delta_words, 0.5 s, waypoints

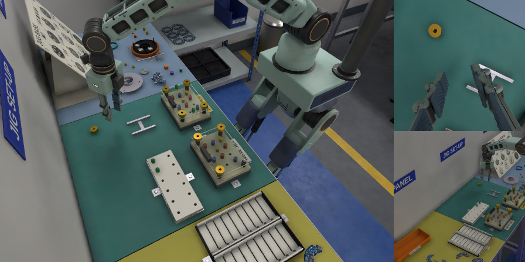R -276 643 627, -10 99 5, 37 -1 93, 40. Base. Camera 756, 0 77 64, 100 0 0

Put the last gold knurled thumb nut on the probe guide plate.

R left 89 down 35 away 10 ccw 33 tipleft 3 B500500500
